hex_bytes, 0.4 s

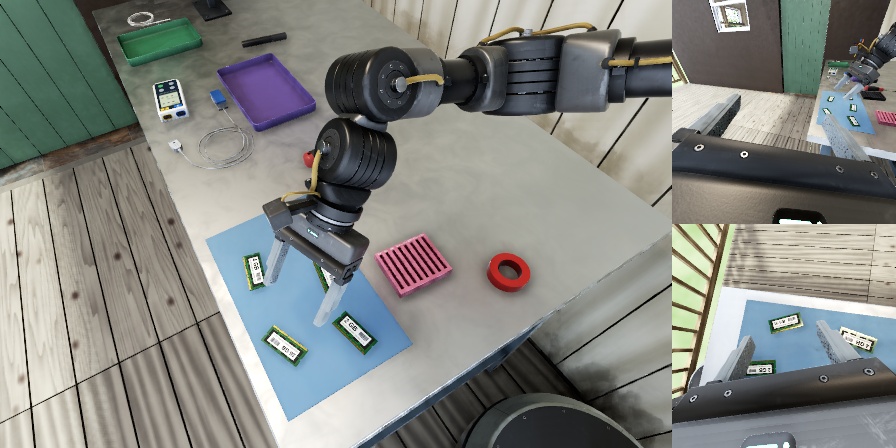R -67 477 234, -39 81 -45, -78 -2 63, 83. L 33 349 -164, -76 7 65, 64 26 72, 110. Camera 581, -2 80 59, 100 3 0

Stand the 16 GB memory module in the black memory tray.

7FD834A748836F37A63ED800800800800800800000
